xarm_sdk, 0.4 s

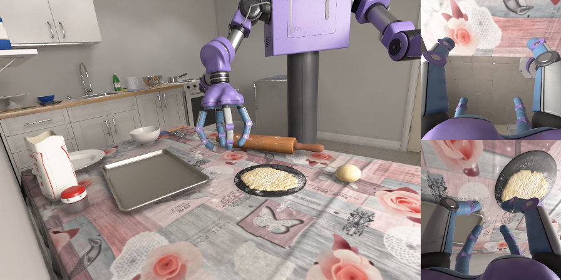R 559 -431 111, 20 0 -98, 97 17 20, 72, tips 0 -46 179, 46 0 179, 0 46 179, -46 0 179. L 736 258 132, 0 0 -100, 0 -100 0, 195, tips 0 110 179, 110 0 179, 0 -110 179, -110 0 179. Camera 1274 -443 349, -95 -4 -30, -1 99 -11
right.set_servo_cartesian([559.3, -430.7, 110.5, 168.7, 2.2, 99.6])
right.set_gripper_position(312)
right.move_thumb(0.0, -45.6, 179.2)
right.move_index(45.6, 0.0, 178.6)
right.move_middle(0.0, 45.6, 178.6)
right.move_ring(-45.6, 0.0, 178.6)
left.set_servo_cartesian([736.3, 258.1, 132.3, -179.9, 0.0, 0.0])
left.set_gripper_position(850)
left.move_thumb(0.0, 109.8, 178.8)
left.move_index(109.9, 0.0, 178.8)
left.move_middle(0.0, -109.9, 178.8)
left.move_ring(-109.9, 0.0, 178.8)

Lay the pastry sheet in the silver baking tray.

right.set_servo_cartesian([591.1, -351.5, 123.8, 170.1, 3.0, 101.6])
right.set_gripper_position(313)
right.move_index(45.9, 0.0, 178.7)
right.move_middle(0.0, 45.9, 178.7)
right.move_ring(-45.9, 0.0, 178.7)
left.set_servo_cartesian([736.3, 258.2, 132.2, -180.0, 0.0, 0.0])
